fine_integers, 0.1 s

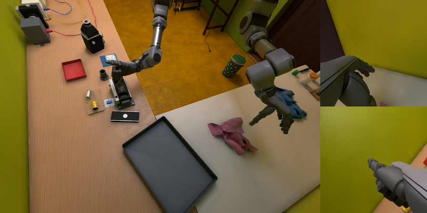R 453 -376 180, 99 -4 9, -6 -99 13, 0, tips 64 96 80, 22 47 58, 5 47 59, -12 45 56, -28 44 58. L 583 275 210, 49 10 -87, -16 -97 -20, 96, tips 15 12 123, 26 -105 124, 5 -106 125, -16 -106 122, -40 -102 103. Base. Camera 845 -187 694, -49 4 -87, -12 99 11
45310,-37601,17957,20271,936,22224,0,6394,9570,7975,2234,4730,5819,500,4686,5916,-1193,4472,5627,-2843,4405,5775,58319,27501,20966,-28797,3057,-7364,9600,1501,1197,12309,2592,-10543,12444,500,-10619,12530,-1612,-10640,12166,-3973,-10205,10317,0,0,0

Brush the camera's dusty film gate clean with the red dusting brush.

46380,-36926,17658,20289,894,22249,0,6469,9526,8012,2235,4850,5557,500,4786,5616,-1194,4587,5355,-2843,4405,5675,58307,27536,20956,-28796,3059,-7358,9600,1500,1195,12310,2592,-10540,12445,500,-10616,12531,-1612,-10642,12165,-3972,-10203,10318,-7,-26,0
